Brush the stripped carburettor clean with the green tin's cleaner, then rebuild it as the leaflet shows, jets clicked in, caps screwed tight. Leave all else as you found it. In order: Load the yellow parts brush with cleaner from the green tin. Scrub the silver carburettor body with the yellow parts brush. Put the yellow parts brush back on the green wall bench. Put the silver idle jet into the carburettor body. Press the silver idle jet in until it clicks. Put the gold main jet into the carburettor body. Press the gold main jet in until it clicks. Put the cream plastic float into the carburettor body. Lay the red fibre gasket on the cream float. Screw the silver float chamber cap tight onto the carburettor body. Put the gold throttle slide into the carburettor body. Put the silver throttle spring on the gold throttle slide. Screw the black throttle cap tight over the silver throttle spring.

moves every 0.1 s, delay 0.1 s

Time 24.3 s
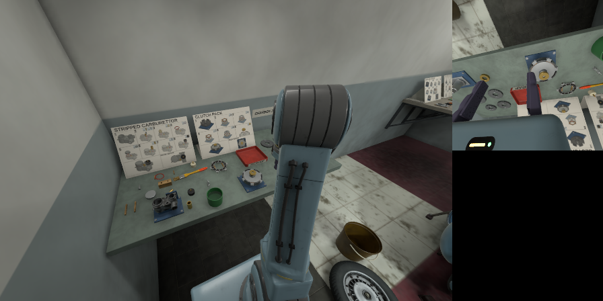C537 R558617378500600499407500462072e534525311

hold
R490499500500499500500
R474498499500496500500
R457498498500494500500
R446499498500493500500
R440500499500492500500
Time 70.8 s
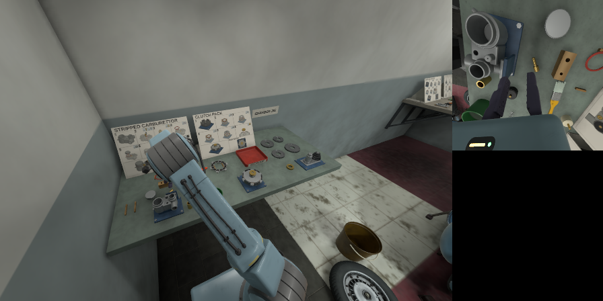C537 R428646381476592470425502566031e470558326

R496534517477494520500e518552560
R499531510486497512500
R499521503493499506500
R500510501
hold
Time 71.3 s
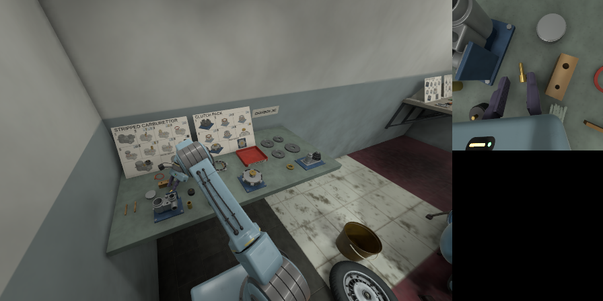C537 R426661387458571443420500560031e475581351

hold
R500500500500500500492
R500502500
R501504499
R502505499
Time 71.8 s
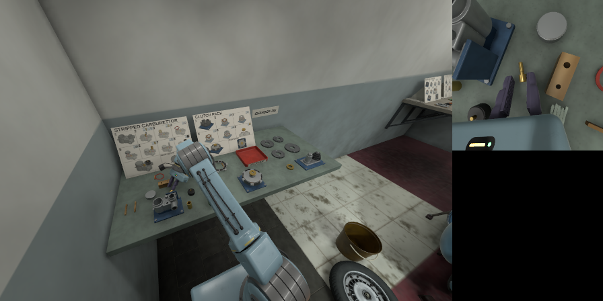C537 R426662386458571443420500560023e475581352

R502505499
R501506500
R501506500
R501505500
R501505500
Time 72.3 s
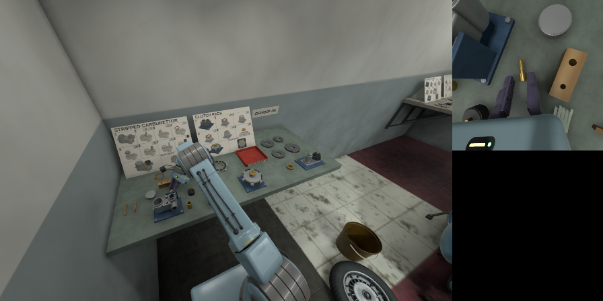C537 R427664386458571443420500560023e475582352

R500505500
R500504500
R500503500
R500503500
R500503500
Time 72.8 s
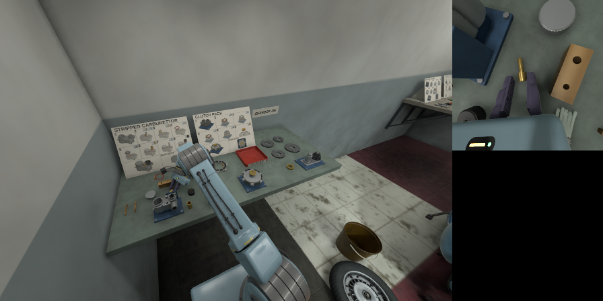C537 R427666386458571443420500560023e475584353

R500500500
hold
hold
hold
hold
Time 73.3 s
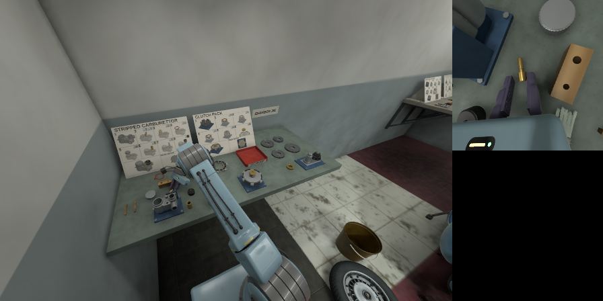C537 R427666386458571443420501560023e475584353

hold
R500500499
R501500499500500500478
R501500499
hold
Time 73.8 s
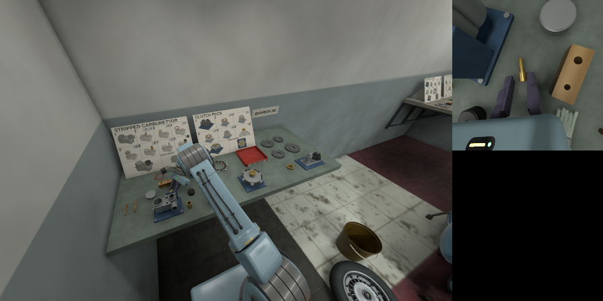C537 R428666386458571443420500560014e475583353

hold
hold
hold
hold
hold
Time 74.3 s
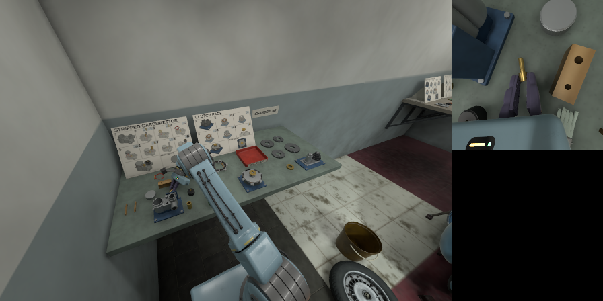C537 R428666386458571443420500560013e475583352

R501487498502501499500
R501474495506503496500
R501463488514507488500
R502460483521511481500
R504461479524513477500e488445431
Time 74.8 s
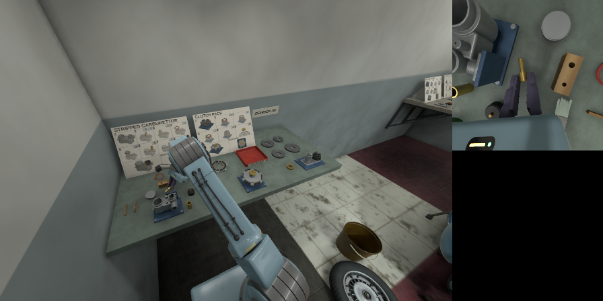C537 R428652381466586462426501568013e472565336

R506467480524514475500e494456437
R507474482522513475500e496469446
R506477481520513474500e493480452
R506479480520513473500e487490455
R506482479519514471500e477504454
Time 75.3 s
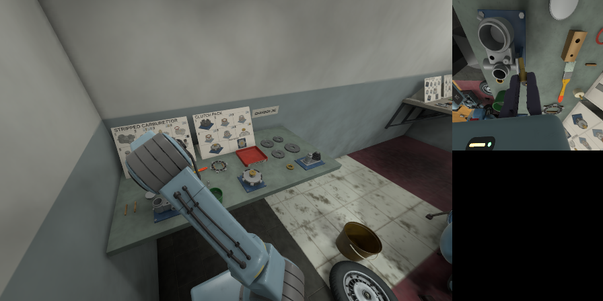C537 R431638372503600501444501583013e469550312

R507485477518515469500
R507494475517515466500
R507505474516515465500
R504515481511511473500
R502521490506506485500
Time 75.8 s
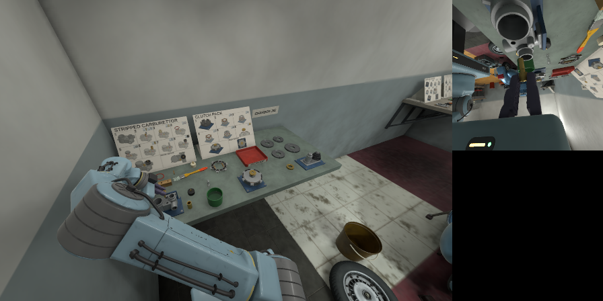C537 R435636358563575521468500595013e449565287

R502517497502503494500
hold
R500501499
hold
hold
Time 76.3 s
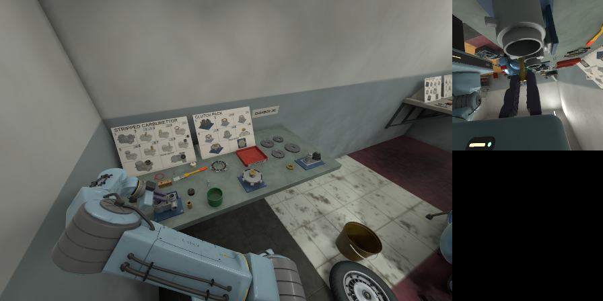C537 R436640357567571521470500595013e446569287

R499501500
R499502500500500499500
R500504500
R500505500
R500505500
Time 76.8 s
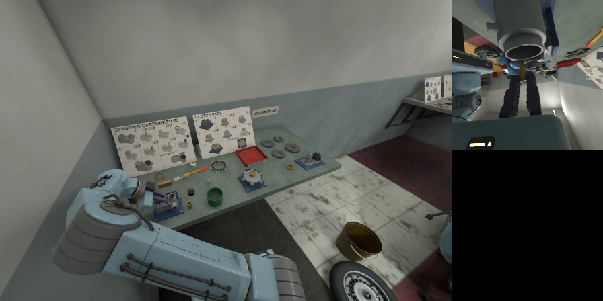C537 R436642357568571521470500595013e446570287

R500504500
R500504500
R500505500
R500505500
R500505500
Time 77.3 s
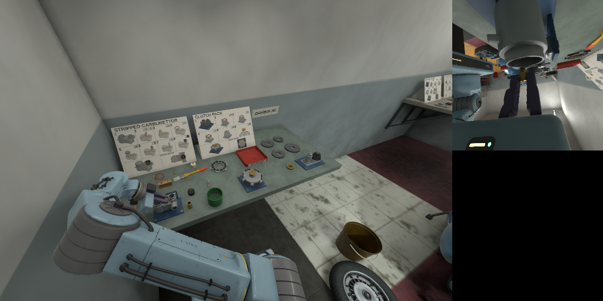C537 R436644357568571521470500596013e445571287

R500506500
R500506500
R500506500
R500505500
R500504500
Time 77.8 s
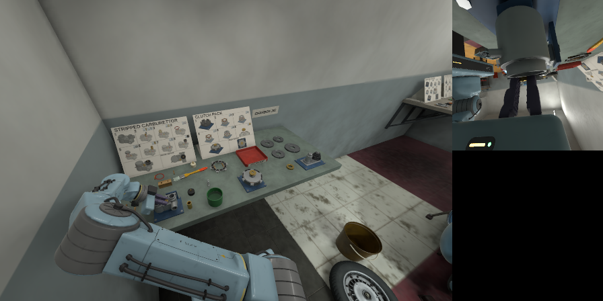C537 R436647357568571521470500595013e444573287

R500503500
R500504500
R500500500
hold
hold
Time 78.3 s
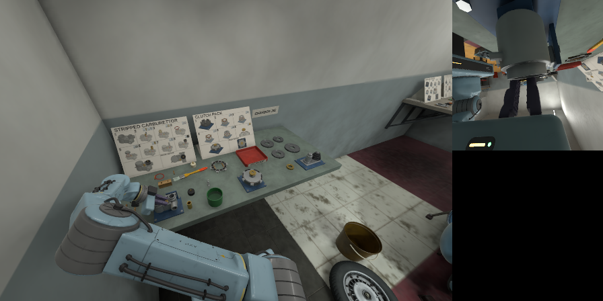C537 R436648357568571521470500595013e444573288

hold
hold
hold
R500500500500500500510
R500500500500500500506
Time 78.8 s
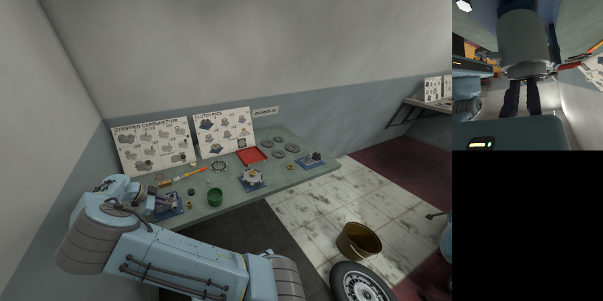C537 R436648357568571521470500595013e444573288

hold
hold
hold
hold
hold
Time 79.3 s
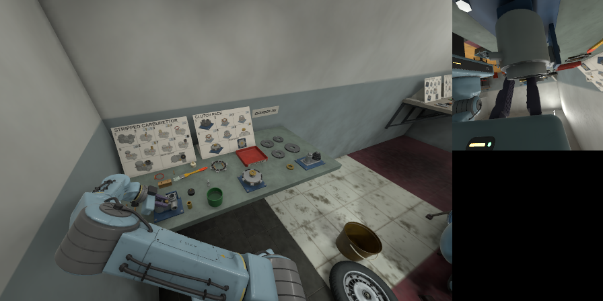C537 R436648357568571521470500595022e444573288

hold
hold
hold
R500493500
R500487501
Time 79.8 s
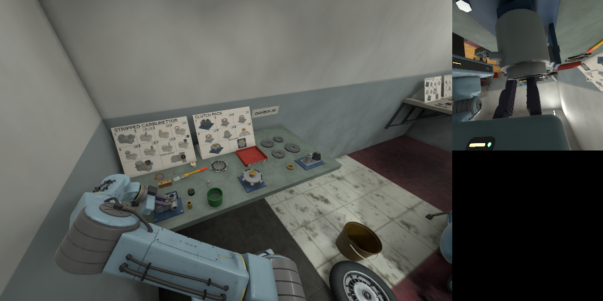C537 R436647357568571521470500595019e444573287

R500490501
R500497499
R504500494
R507500490
R505500493
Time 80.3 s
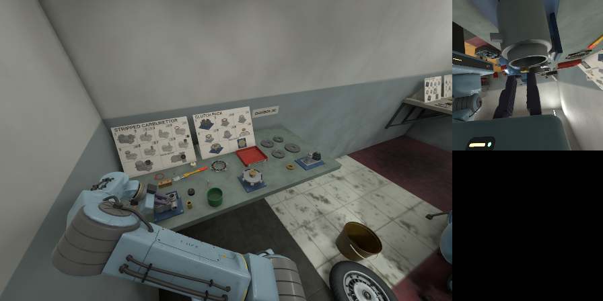C537 R437644356568571521470500595019e445571287

hold
hold
hold
hold
R500501500
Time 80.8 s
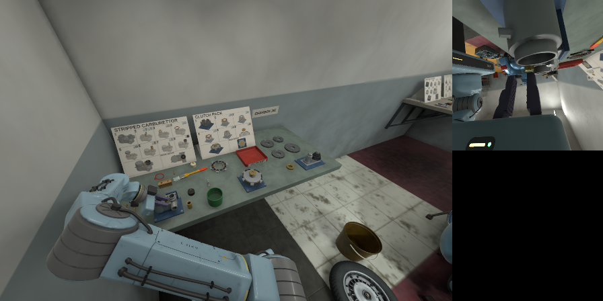C537 R437644355568571521470500595019e446570285

hold
R500502500
R500504500
R500504500
R500505500
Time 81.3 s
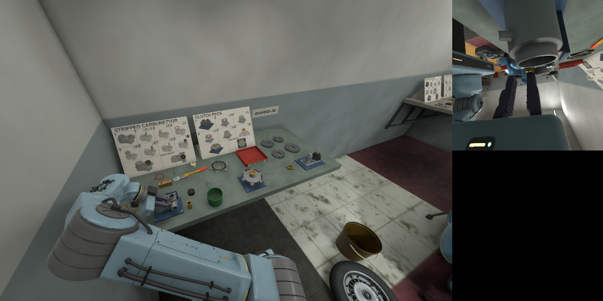C537 R437645355568571521470500596019e445570285

R500506500
R500507500
R500507500
R500508500
R500501500500500500500
